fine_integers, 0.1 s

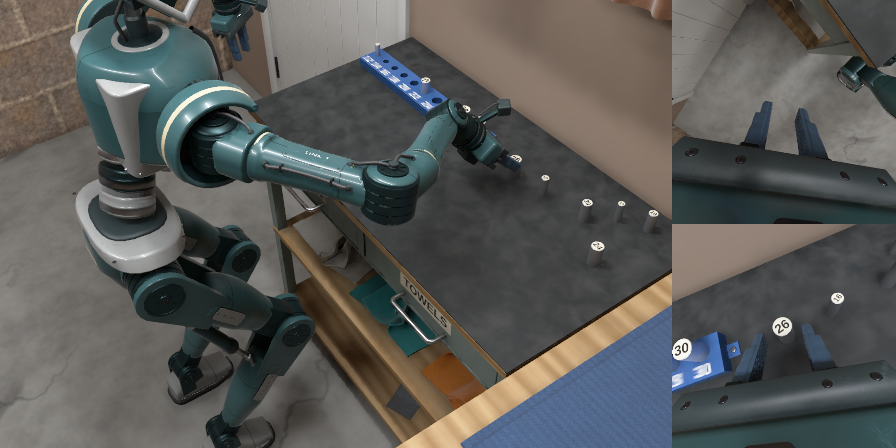R 604 -352 861, 69 -12 -71, -17 -99 0, 44. L 350 335 866, 10 0 -100, -86 -51 -8, 30. Base. Camera -279 -1203 1884, 34 62 -71, 84 -54 -6
60401,-35174,86139,28379,-2384,11680,4411,34969,33528,86575,-26868,15300,-1326,3000,0,0,0

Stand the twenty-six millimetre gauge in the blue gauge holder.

61111,-35303,85440,28383,-2372,11668,4411,34956,33527,86561,-26871,15297,-1319,3000,13,-3,0
